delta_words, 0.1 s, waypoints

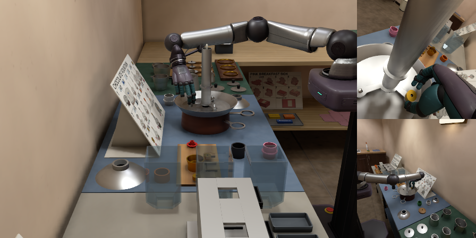R 40 523 1437, 14 99 2, 17 0 -98, 35, tips 19 17 125, 24 67 125, 7 68 125, -10 40 66, -21 39 59. Base. Camera 642, 0 39 92, 100 1 0

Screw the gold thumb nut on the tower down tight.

R right 4 away 3 cw 1 close 18t500509499i500499500r500500499l500500500 B500500501
